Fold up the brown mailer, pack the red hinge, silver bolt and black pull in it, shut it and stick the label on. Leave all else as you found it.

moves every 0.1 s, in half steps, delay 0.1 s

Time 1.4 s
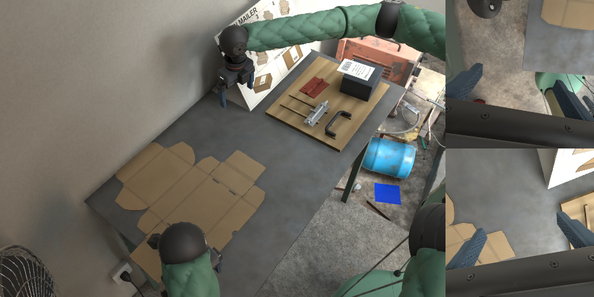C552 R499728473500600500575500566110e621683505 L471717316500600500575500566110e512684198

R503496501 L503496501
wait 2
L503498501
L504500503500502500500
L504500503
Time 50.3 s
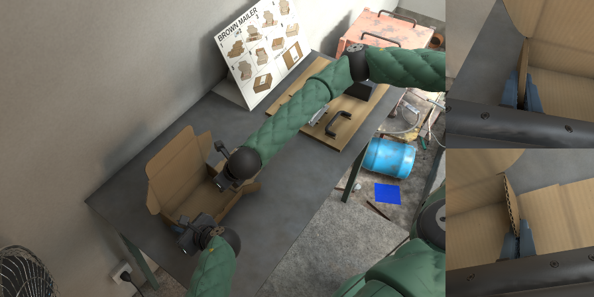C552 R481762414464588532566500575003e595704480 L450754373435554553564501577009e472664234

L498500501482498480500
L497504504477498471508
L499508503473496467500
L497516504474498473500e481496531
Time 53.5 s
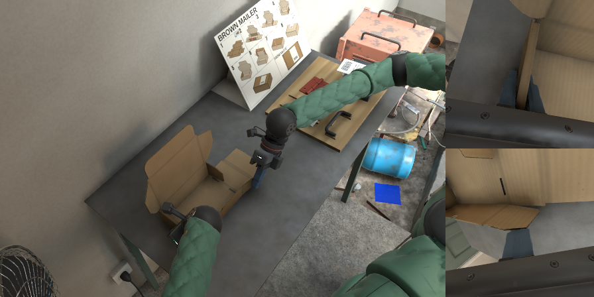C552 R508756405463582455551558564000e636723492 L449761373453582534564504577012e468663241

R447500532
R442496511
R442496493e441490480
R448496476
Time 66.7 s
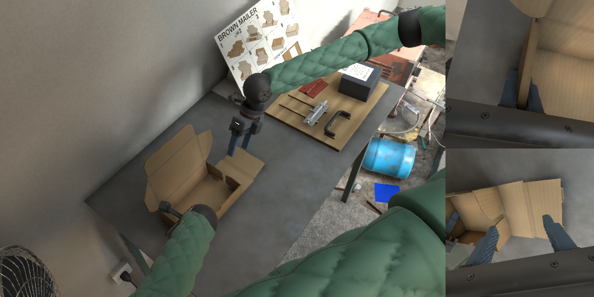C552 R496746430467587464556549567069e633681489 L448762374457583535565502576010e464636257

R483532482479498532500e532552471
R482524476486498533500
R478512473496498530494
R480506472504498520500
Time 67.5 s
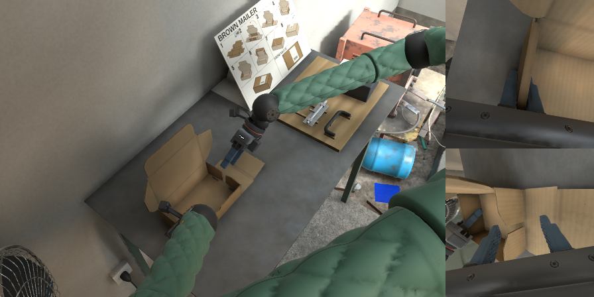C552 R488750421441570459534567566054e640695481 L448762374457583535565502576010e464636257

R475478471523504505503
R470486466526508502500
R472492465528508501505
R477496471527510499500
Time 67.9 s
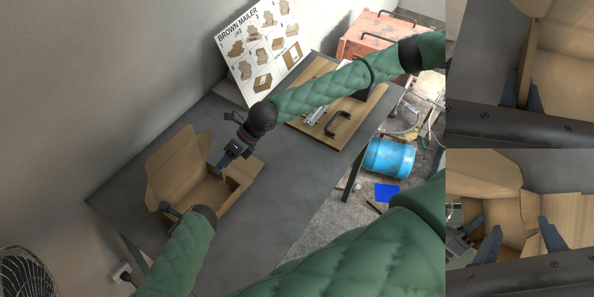C552 R481747414438574474535555576058e633696477 L448762374457583535565502576010e464636257

R488504482528512496500e459504470
R493510492530514493500
R496516497532516492500
R497522499532518492500
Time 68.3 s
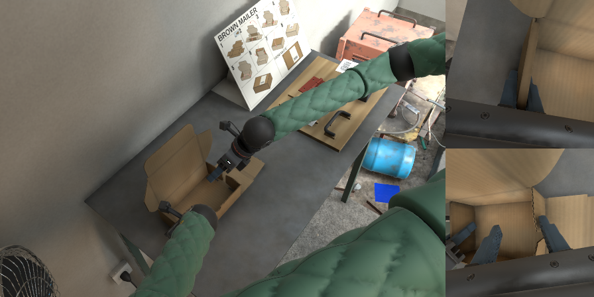C552 R478749411440580500546534582058e623698469 L448762374457583535565502576010e464636258

R498522501534520491494
R501522502533520489500
R504520507531520490492e452498463
R506518511532520492492e453496464
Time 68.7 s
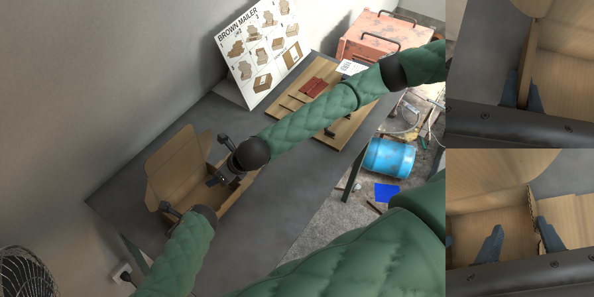C552 R478755412449581528559510580050e614699461 L448762374457583535565502576010e464636258

R507510512525516495500e464498472
R510504510512508498492
R513498511
R514496513500500500492
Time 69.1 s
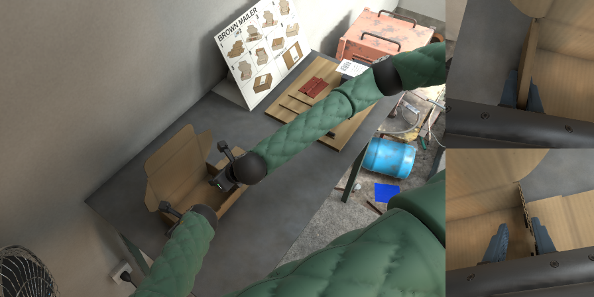C552 R479756414453578541565499576036e612699459 L448762374457583535565502576010e464636258

R511494512
R508492507499500498492
R505492504
R503496501500500500492
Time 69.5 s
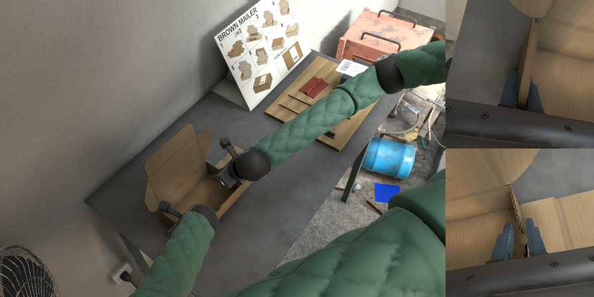C552 R481755416454579540565499576020e613699460 L448762374457583535566502576010e464636258

R503498501
R502498499498500501495
hold
R503498501500500500497
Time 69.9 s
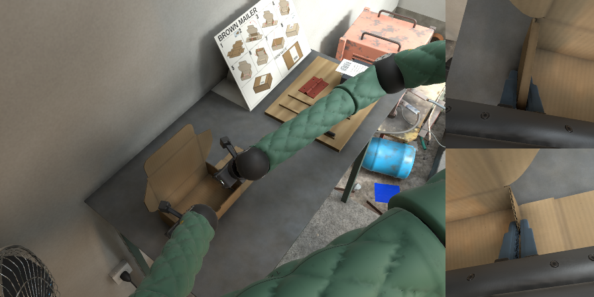C552 R481755416453579540565500576005e613699460 L448762374457583535566502576010e464636258

hold
R503498501500500500514
hold
hold
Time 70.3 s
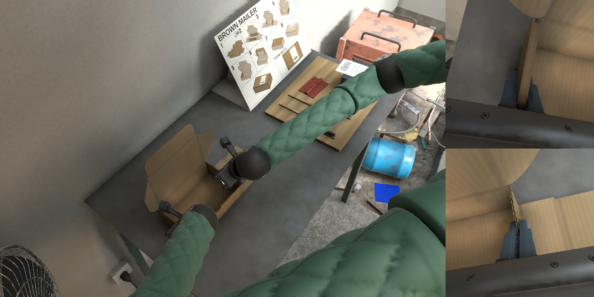C552 R481755416453579540565500576016e613699461 L448762374457583535566502576010e464636258

hold
R502496499
R508468493
R518432488499500498500e492482514
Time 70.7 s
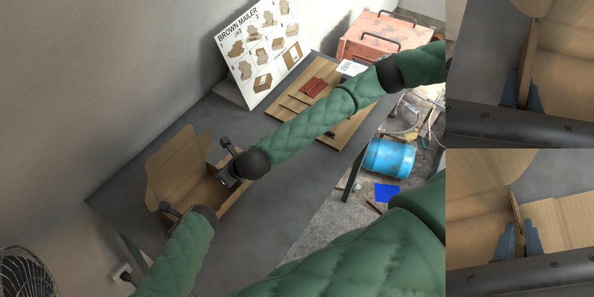C552 R481753416453579540565500576016e614699461 L448762374457583535566502576010e464636258

R533426498491500491500e501478527
R544446517481500483493e516482532
R550478536477500479500e528490535
R552504553476498477500
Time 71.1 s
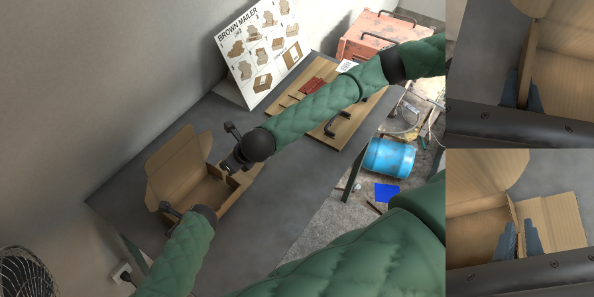C552 R488742417460586532565502576016e616696466 L448762374457583535566502576010e464636258

R553520560475498475500
R552522561475500475500
R552522561475500475500e536494528
R553522560476498477500e533492527
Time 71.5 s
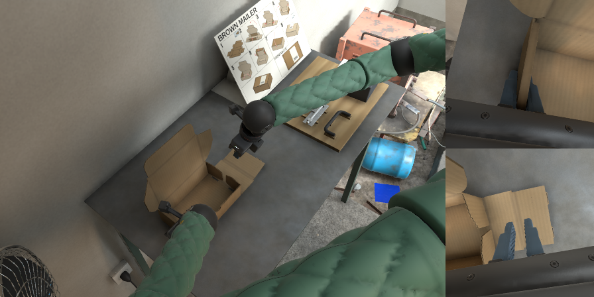C552 R499746430476596515565504576012e626695474 L448762374457583535566502575010e464636258

R553524560476498477497e531494524
R552530558476498477500e528498517
R535548538481500483500e512506500
R512574514491500491500
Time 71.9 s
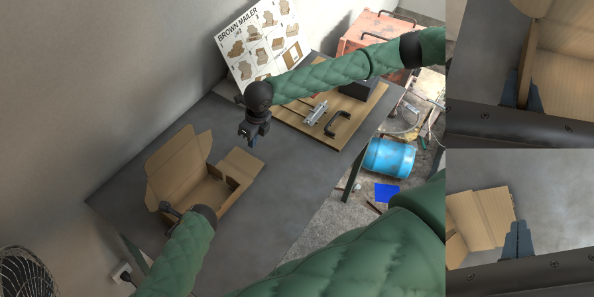C552 R510754443494600496565507576000e635695479 L448762374457583535566502575010e464636257

R497564495496500497500
R491530489498500501500
R491504489497500504500
R494500489497500504500
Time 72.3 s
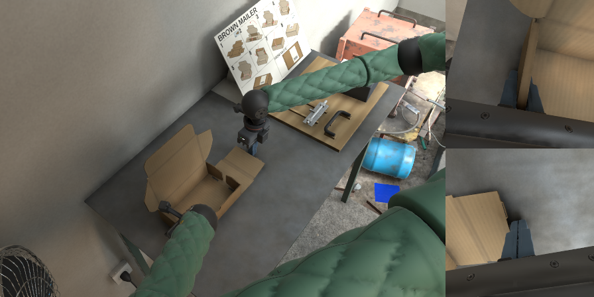C552 R509763441494600493565509576000e634698476 L448762374457583535566502576010e464636257

R494488489
R491476489498500501500
R490464485496500502500
R485456481497500504520
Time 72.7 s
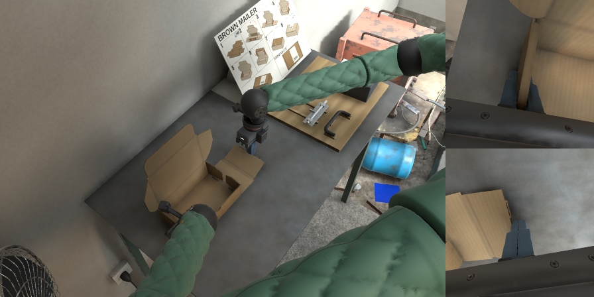C552 R507759439493599492565511575000e633697476 L448762374457583535565502576010e464636257

R483454477494500506500
R480452477491500509540
R478454478486500512540e495498498
R476458477482500517540e500504496
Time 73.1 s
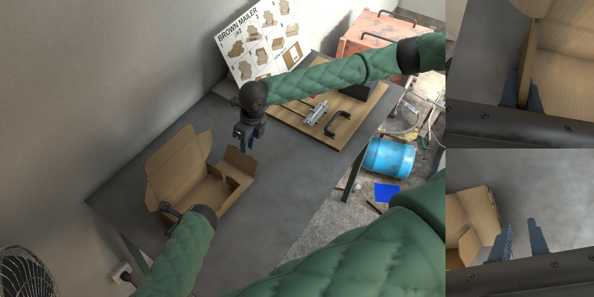C552 R503750435488598486564519575042e632697476 L448762374457583535565502576010e464636258

R476464477477500520528e509514491
R477476479474500523500e516522484
R477494483475500525500e522528481
R479508487475500525500
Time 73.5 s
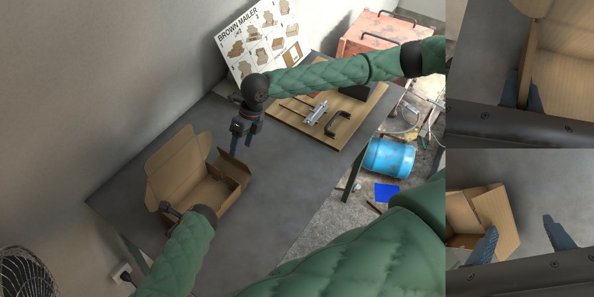C552 R498745431475592471560539570070e635699475 L448762374457583535565502576010e464636258

R482520487476500527500
R482526487478500530500
R488522491483500523500
R496512497
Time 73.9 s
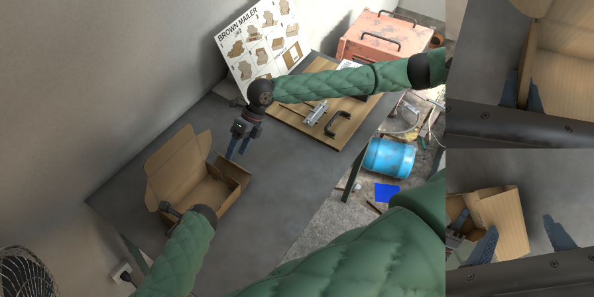C552 R494749428458579456549561562070e642707469 L448762374457583535565502576010e464636258

hold
R500498500
R500498500501502502497
R493504492499500510500
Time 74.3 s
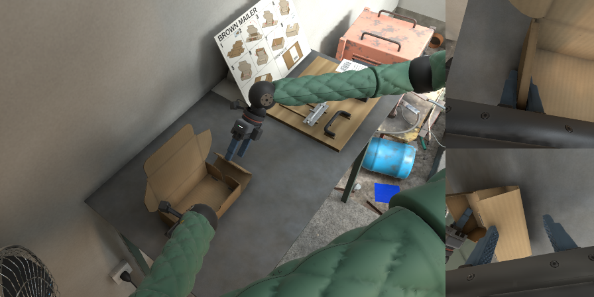C552 R494750428456577455548563561070e644709467 L448762374457583535565502576010e464636258

R488512482493498520493
R483514477488496525500
R483510477489496526496
R484498479496498523500
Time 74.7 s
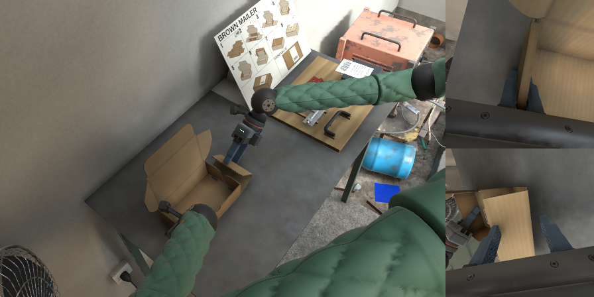C552 R490753424445566449535574558058e646714462 L448762374457583535565502576010e464636258

R487488480504500516496
R486478483512500509500
R486478483517502506500
R483478482523504501500
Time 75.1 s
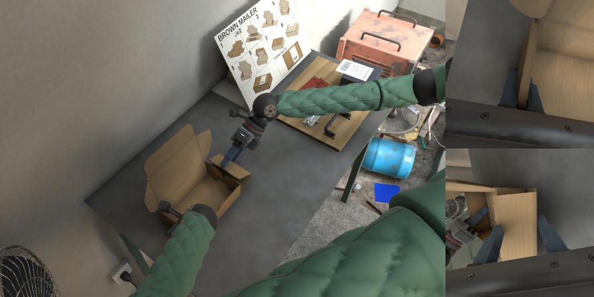C552 R487750421439564454529572563054e646715460 L448762374457583535565502576010e464636258

R479480479529506498503
R474482473530508497500
R470488466530508500505
R473494464529508498500e451498477
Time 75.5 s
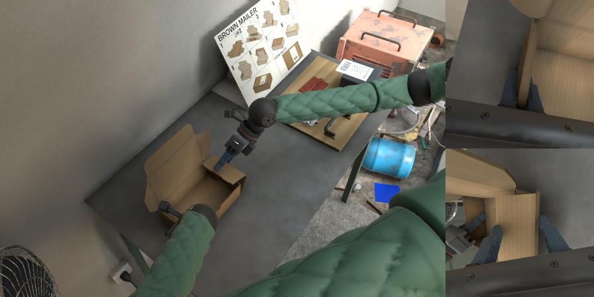C552 R481746415438573472534557575059e638714457 L448762374457583535565502576010e464636258

R481500474526510497500e458498478
R488506482528512496500
R492512490532514492500
R497520495534516491500
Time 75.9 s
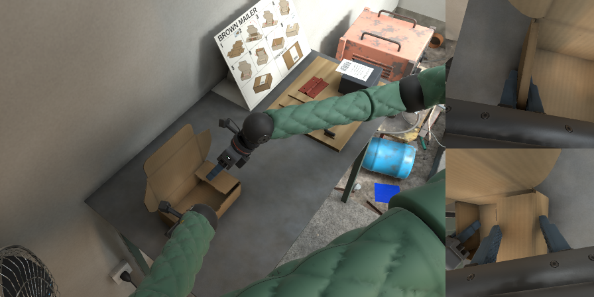C552 R478748411438578490541542581059e633715454 L448762374457583535565502576010e464636258

R497524499534518491494
R501526502534520491500
R500524504534520491492
R501526506531520490492
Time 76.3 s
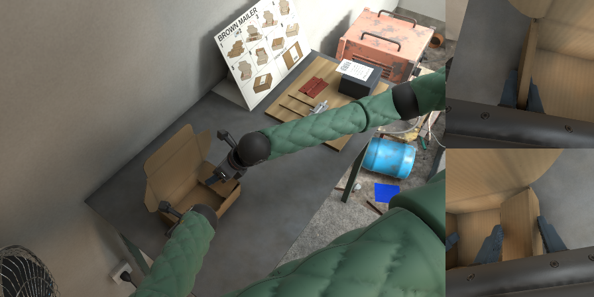C552 R477753412446581523556514582052e624715446 L448762374457583534565502576010e464636258

R502524508527522492500e459494470
R505518509520516496492e471494481
R509504511
R511500512500500500492
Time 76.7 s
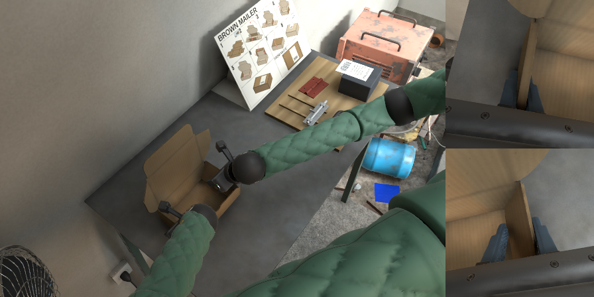C552 R478756413453578540565499576038e620715442 L448762374457583534565502576010e464636258

R515496515
R511492512500500500492
R511490512
R509492511502502499492
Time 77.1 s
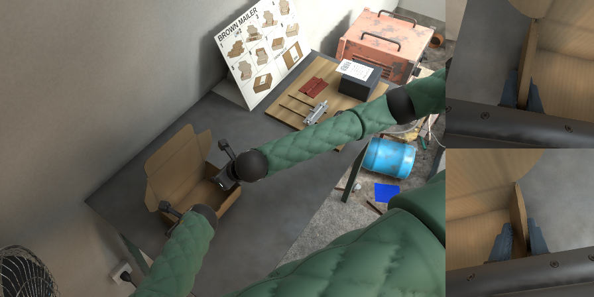C552 R479756415452579539564500577024e622715443 L448762374457583535565502576010e464636258

hold
R504494507500500500492
hold
R503496505502500499493
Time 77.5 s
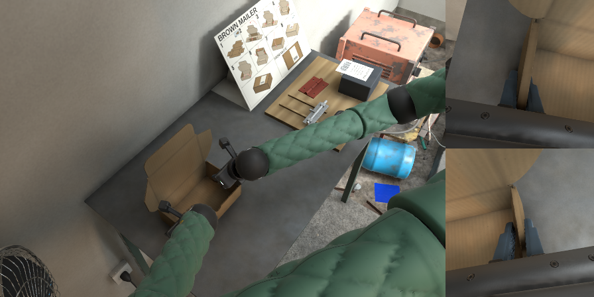C552 R480755416452579539564501577015e622715444 L448762375457583535565502576010e464636258

hold
hold
hold
R504494503500500500495
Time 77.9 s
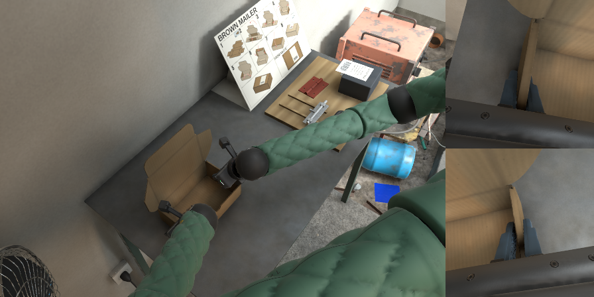C552 R480756416453579539564500577012e622715444 L448762375457583535565502576010e464636258

L500516500501500506500
hold
hold
R503496501502500499496
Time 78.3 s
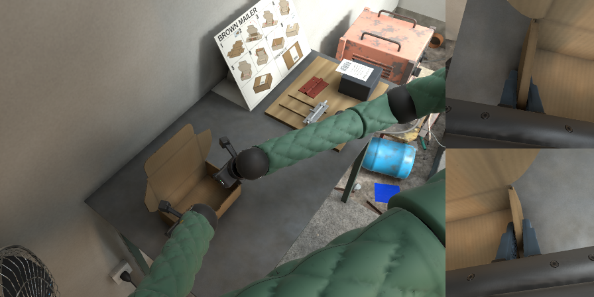C552 R480755416453579539564500577010e623715444 L448762375457583535565502576010e464636258

hold
R502496499500500500496
hold
hold
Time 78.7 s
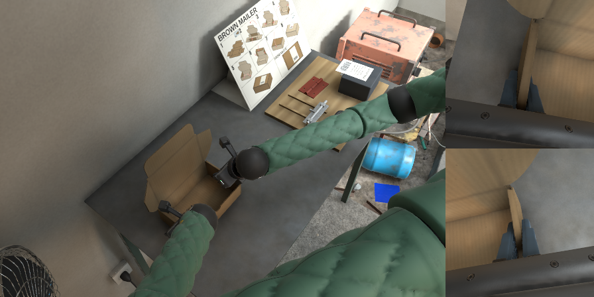C552 R480755416453579540564500577009e622715444 L448762375457583535565502576010e464636258

R502496499
R502496499500500500497
R502496499500500500497
R502496499500500500497
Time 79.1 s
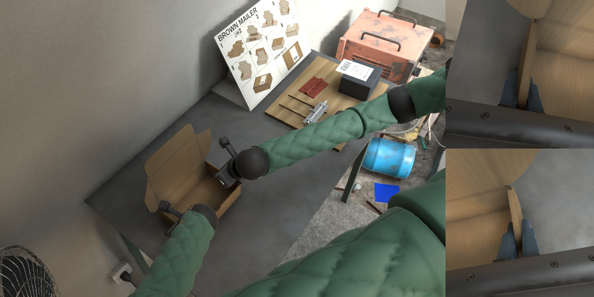C552 R480755416453579540564500577008e622715444 L448762375457583535565502576010e464636258

R502496499500500500497
R502496499500500500497
R502502499 L500514500502500508500
R504516498502500499500 L499510498505500513500
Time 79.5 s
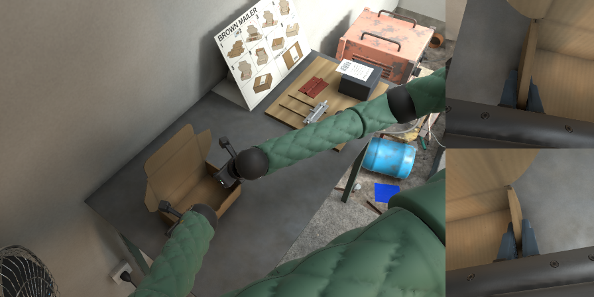C552 R480755417453579540564499577008e622715444 L448762375457583535565502576010e464636258

R505528497504500498500 L499510498507500517500
R505538497506500494500 L501516497505500518500
R506548499508502493500 L501520497
R506556499506502494508 L501520497504498516500
